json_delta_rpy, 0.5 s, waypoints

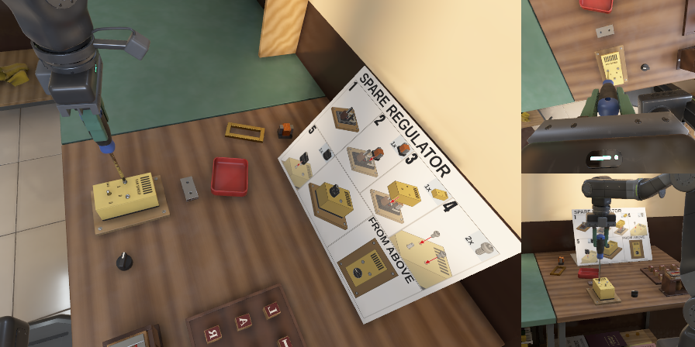R 334 -373 973, 0 0 -100, -100 7 0, 32. Camera -70 -470 1363, 52 -27 -81, -30 -95 12

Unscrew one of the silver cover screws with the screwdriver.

{"arm": {"position": {"x": 1.6, "y": -1.1, "z": -0.3}, "rotation": {"roll": 0.0, "pitch": 0.1, "yaw": -65.2}, "grip": 0.20}}
